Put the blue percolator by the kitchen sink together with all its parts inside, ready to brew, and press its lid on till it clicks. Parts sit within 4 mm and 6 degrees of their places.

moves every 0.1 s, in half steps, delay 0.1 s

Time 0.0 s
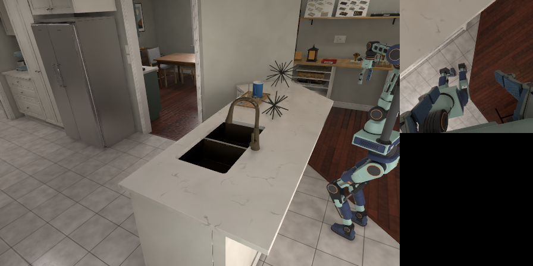C527 R824651748500600500579500561138e824594661

hold
R500496500
R500484500e500484500
R500470500e500466500
R500456500e500456500
R500448500e498456502
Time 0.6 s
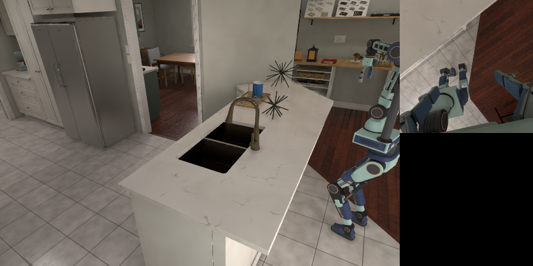C527 R824646748500600500579500561138e824591661

R500450500e498458502
R500454500e500458502
R500458500e500458500
R500460500e500458500
R500460500e500458500
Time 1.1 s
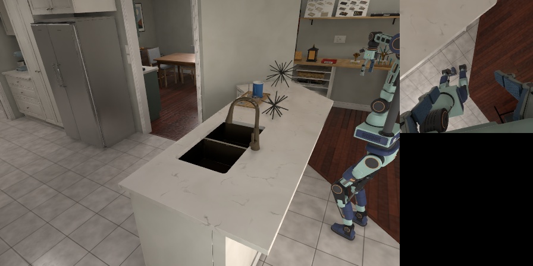C527 R824633748500600500579500561138e824579662

R500460500e500458500
R500462500e500458500
R500470500e502460498
R500482500e502470498
hold
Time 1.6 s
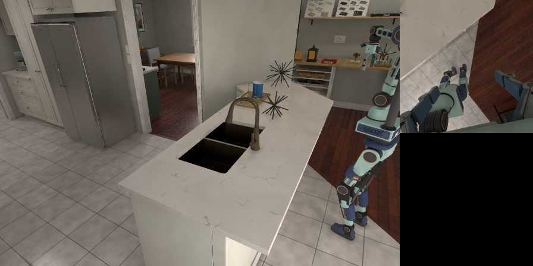C527 R824623748500600500579500561138e824568661

hold
hold
hold
hold
R486500505506498506500
R468500511514496513500
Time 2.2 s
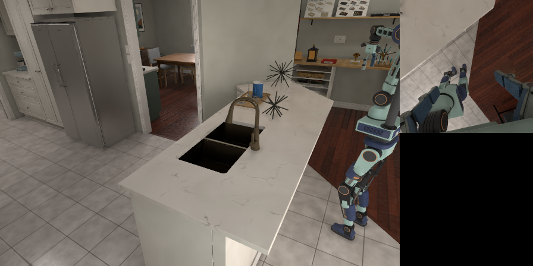C527 R824623748500600500579500561138e824566661

R445498518519492517500
R427498523523492519500
R413498530525492521500
R409498530525490523500
R409498528525490525500
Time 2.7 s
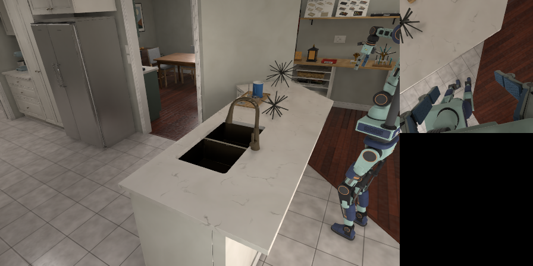C527 R808623754485597517576500565138e829567656

R419498527523492523500
R439498522521494519500
R459500514517494517500
R480498505512496510500
R496498502
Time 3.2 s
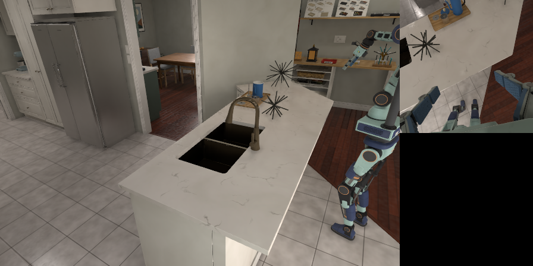C527 R789623760466588534570500571138e833569652

hold
hold
hold
B500501503
B500501509
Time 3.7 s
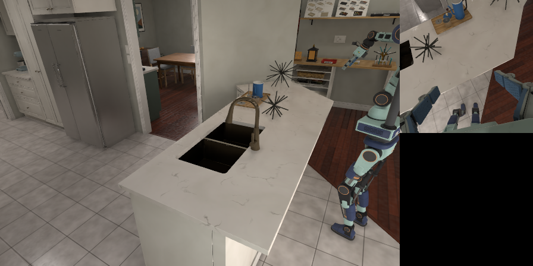C527 R788623760464586535570500571138e834569651

B500502515
B501503522
B501505527
B501506534
B501507540
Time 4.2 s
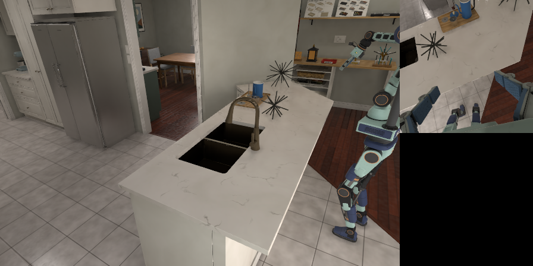C527 R779623757462587532564500577138e834569651

B501507545
B501508550
B501509555
B501510561
B501510564
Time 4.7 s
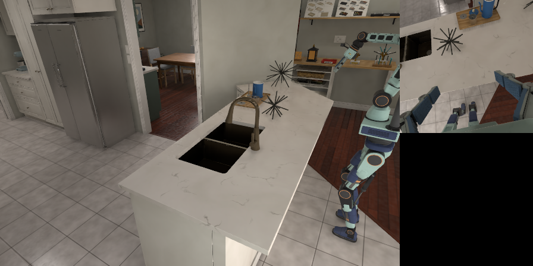C527 R758623746456587525549500587138e832569652

R500500500 B501511569
B501512571
B501512575
B501513579
B501513582
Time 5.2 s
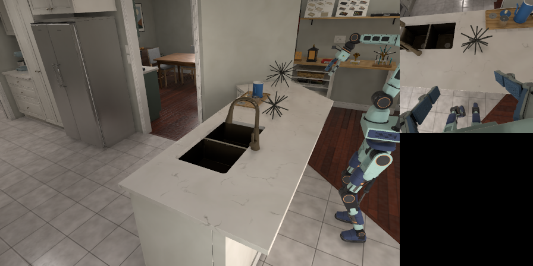C527 R733623723452587512524500597138e829569652

B502513583
B502513584
B501514585
B501514585
B501514585
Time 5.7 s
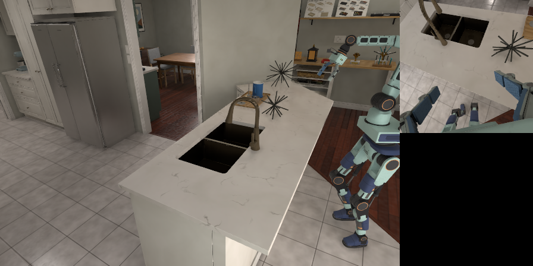C527 R712623689450587496492500600138e825569652

B501514584
B501514583
B501513583
B502513581
B502512578
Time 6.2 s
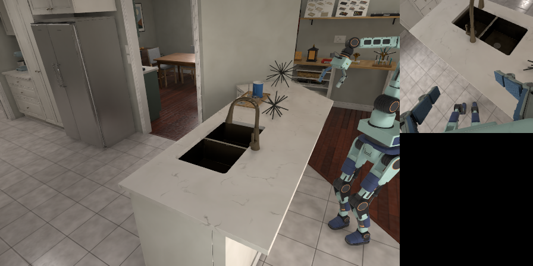C527 R703623650454587481461500592138e822569650

B501512574
B501512571
B501511569
B501510565
B501510560
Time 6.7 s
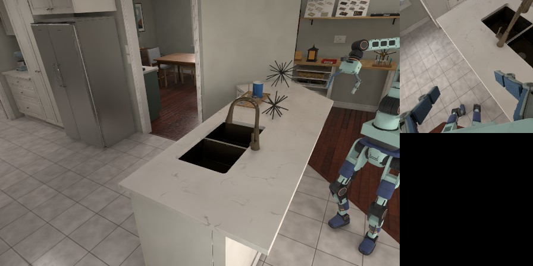C527 R706623615461587469438500578138e820569648

B501509556
B501508550
B501507545
B501507540
B501506534
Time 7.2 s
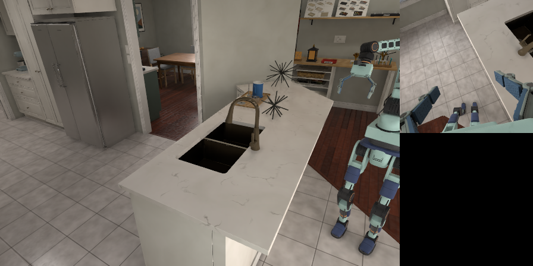C527 R713623592468587462424500565138e819569646

B501505528
B501503522
B500502516
B500501509
hold
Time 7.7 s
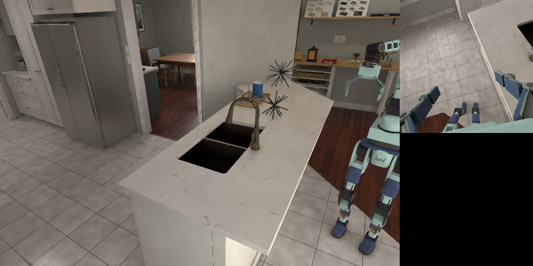C527 R718623582471587459418500558138e818569645

hold
hold
B501500500
B503501500
B506503498
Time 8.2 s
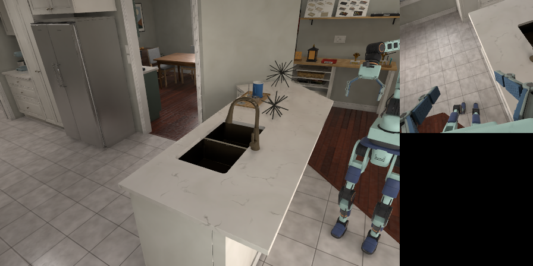C527 R718623582471586459418500557138e818569645

B509505497
B513506496
B516506495
B519508494
B521509493
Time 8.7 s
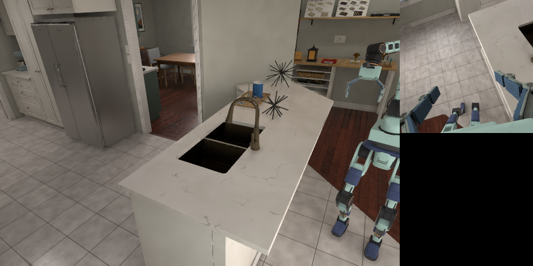C527 R715623576470586459419500559138e817569639

B524510492
B528512491
B531513490
B534514489
B536515489
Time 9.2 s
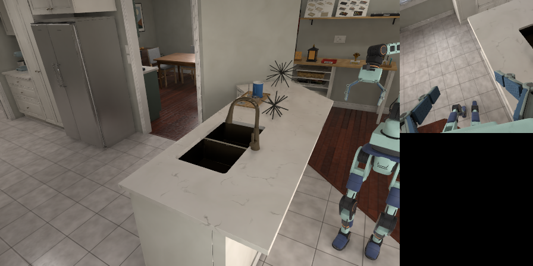C527 R708623565469586460421500561138e812569625

B538516488
B541517487
B544518486
B547519485
B549520484
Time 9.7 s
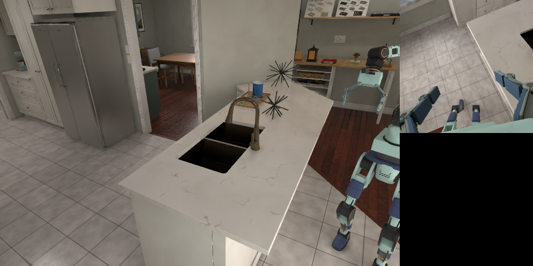C527 R696623547467586462424500565138e803569603

B550521483
B553522483
B555523482
B558524482
B558524481
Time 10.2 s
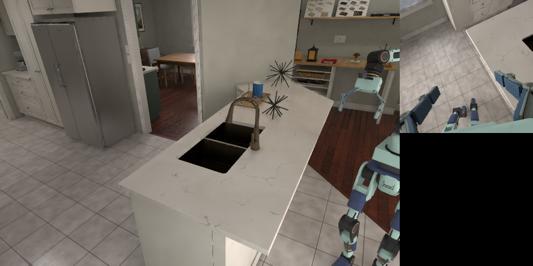C527 R680623526465586464428500570138e791569575

B560524481
B562525480
B563526480
B565527479
B567527478
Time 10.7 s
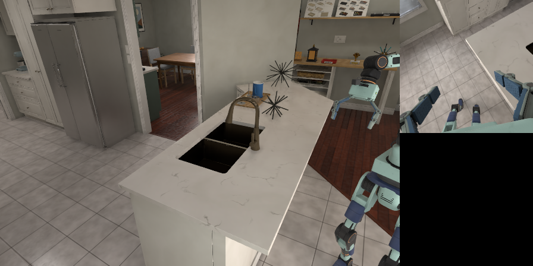C527 R659623502462586467434500575138e774569543

B567527478
B568528478
B569529478
B570529478
B571529477
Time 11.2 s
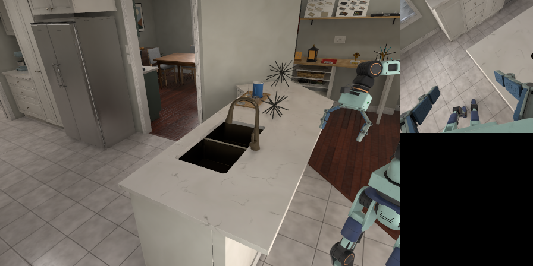C527 R635623478460586470440500580138e752569510

B571529477
B570528478
B570528478
B571529477
B571529477
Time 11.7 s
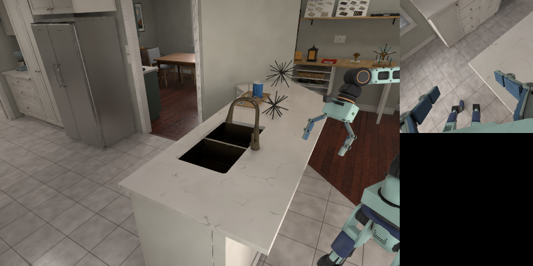C527 R607623455457586474447500585138e727569476

B571529477
B570528477
B570528477
B569528478
B568528479
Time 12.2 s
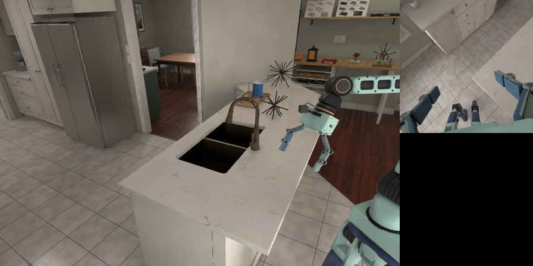C527 R577623435455587478455500589138e699569446

B567527479
B565527479
B563526479
B562526480
B561525481
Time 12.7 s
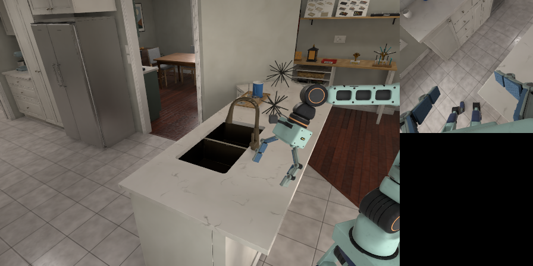C527 R548623418453586481462500593138e670569419

B559524481
B558523481
B557523482
B554522483
B552522483
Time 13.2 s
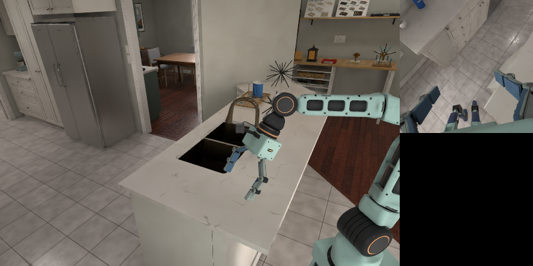C527 R521623405452587485469500595138e642569397

B549521484
B547520485
B545519485
B542517486
B540516487
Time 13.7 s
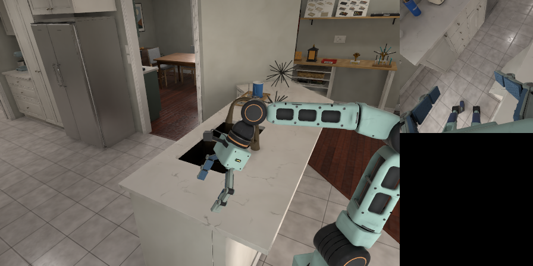C527 R498623396452587488475500597138e618569380

B538515488
B535515489
B532514490
B529512491
B526511491
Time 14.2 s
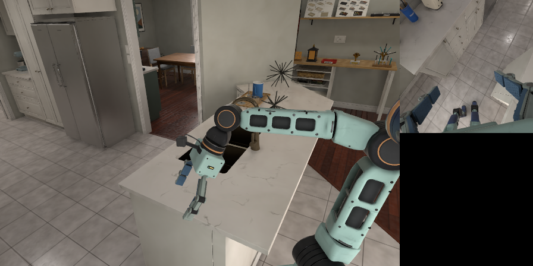C527 R481623390451587490479500598138e600569369

B523510492
B521509493
B518507495
B514506495
B511505496
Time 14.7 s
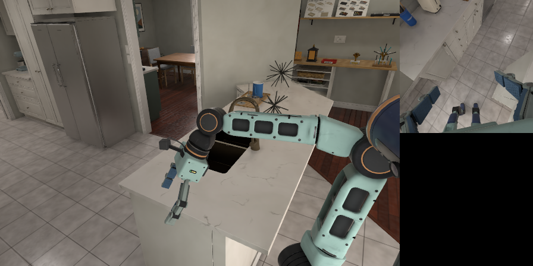C527 R471623387451587491482500598138e588569362

B508504497
B505502499
hold
hold
hold
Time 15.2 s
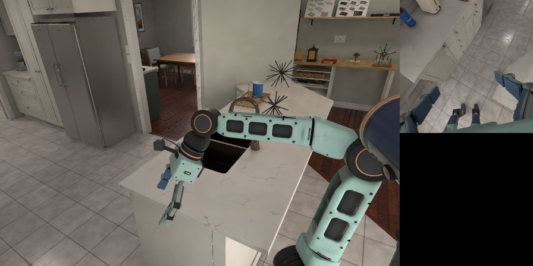C527 R468623386451587491482500598138e584569360

hold
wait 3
B503500499
B507499497
B510499495
B514499494
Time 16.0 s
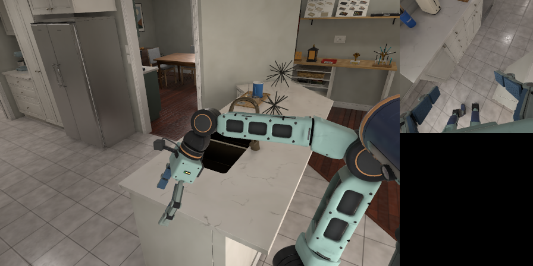C527 R467623387450586491483500598138e583569360

B517499493
B521498491
B524497490
B527497489
B530497487
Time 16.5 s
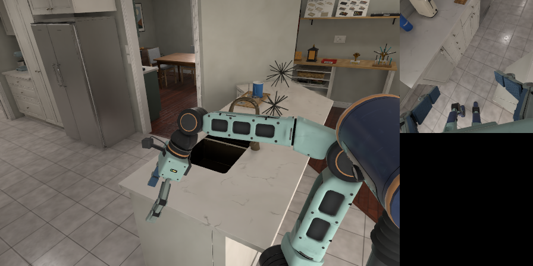C527 R458623390450586493486500599138e573569360

B533497485
B536497484
B539496483
B542496482
B545496481
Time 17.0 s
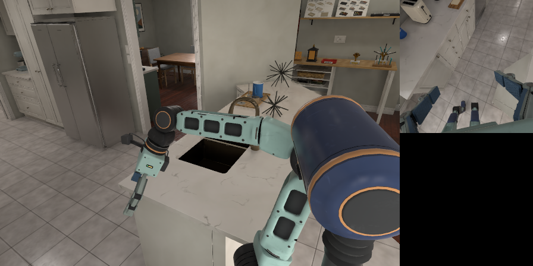C527 R442623397450586496491500600138e555569361

B548495480
B550494479
B553494477
B555494476
B557494475
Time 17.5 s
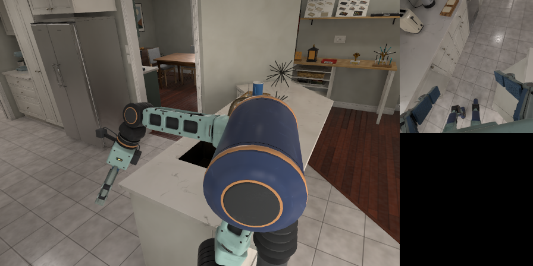C527 R419623409450586500499500600138e529569364

B560494474
B562494473
B564493472
B565493472
B567493472
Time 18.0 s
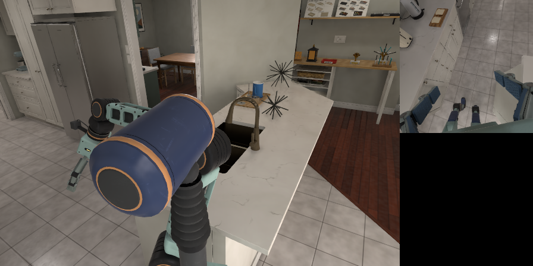C527 R392623427450586505509500600138e497569371

B569492471
B569492470
B572492469
B573492468
B574491468
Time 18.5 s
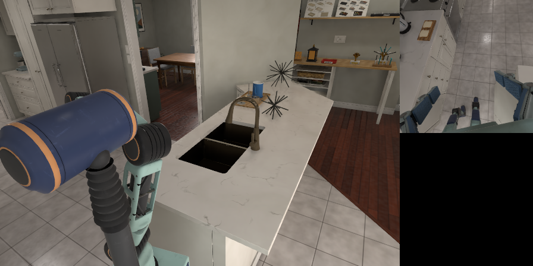C527 R364623449451586510520500598138e462569382

B574491468
B576491467
B575492468
B575492468
B575492467
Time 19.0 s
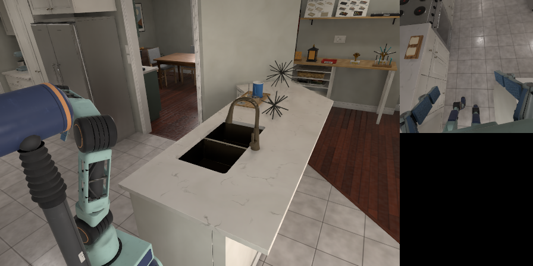C527 R336623478453587516532500595138e425569399

B576491467
B575491468
B575491468
B574492468
B575492467
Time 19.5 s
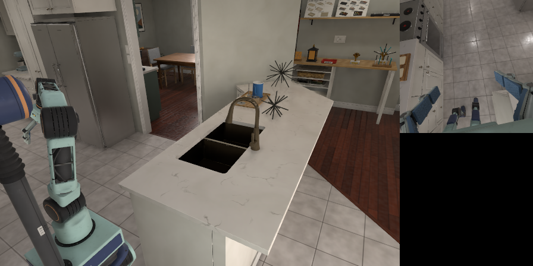C527 R312623509455587522544500590138e391569420

B573492469
B573491469
B572492469
B571492469
B569492470
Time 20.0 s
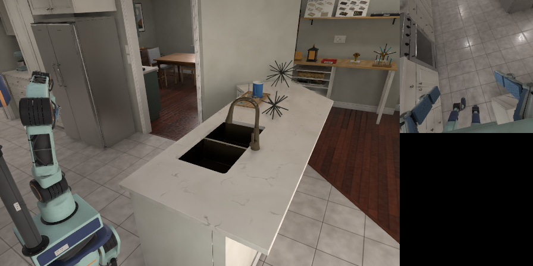C527 R292623543458586527554500584138e360569445

B568492471
B566493471
B564493472
B562493473
B559494475
